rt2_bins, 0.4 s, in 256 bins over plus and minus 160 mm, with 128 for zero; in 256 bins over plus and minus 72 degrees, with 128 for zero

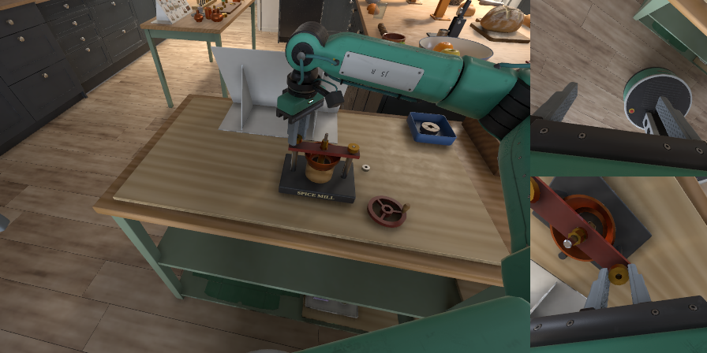R 595 -197 158, 0 0 -100, -53 85 0, 26. L 436 420 191, 0 0 -100, 0 -100 0, 110. Base. Camera 133 -16 526, 68 -15 -72, -21 -98 0

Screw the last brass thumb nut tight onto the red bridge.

0 128 128 126 128 127 80 255 128 128 128 128 128 128 0 128 128 128
